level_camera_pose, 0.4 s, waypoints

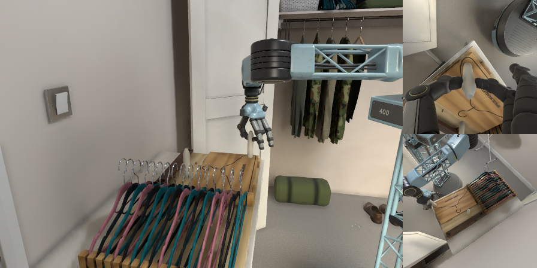R 226 426 1271, 2 100 -5, 56 -5 -83, 20, tips 0 -25 158, 30 95 176, 0 18 160, -30 95 176. Base. Camera 541, 0 30 96, 100 1 0
R557606568502600495556495417020t500500500i500500500m500500500r500500500 B500500500

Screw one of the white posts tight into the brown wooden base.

R557606567500600494534494406005t500512495m500483491
